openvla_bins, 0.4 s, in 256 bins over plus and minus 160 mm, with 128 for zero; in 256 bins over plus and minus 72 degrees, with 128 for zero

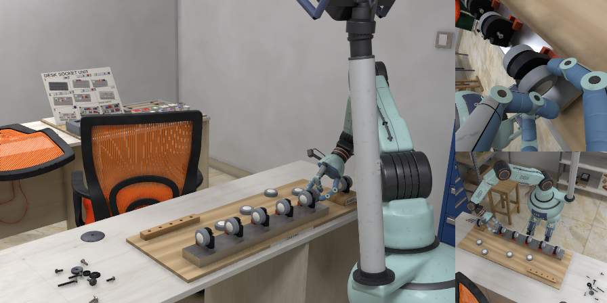R 292 136 1773, -60 74 -32, 44 63 64, 42, tips 0 24 114, 30 12 149, -29 12 149. Base. Camera 748, 2 -95 -30

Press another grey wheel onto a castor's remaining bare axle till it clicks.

125 129 126 128 128 128 49 128 128 128 128 128 128 128 128 128 128 128 128
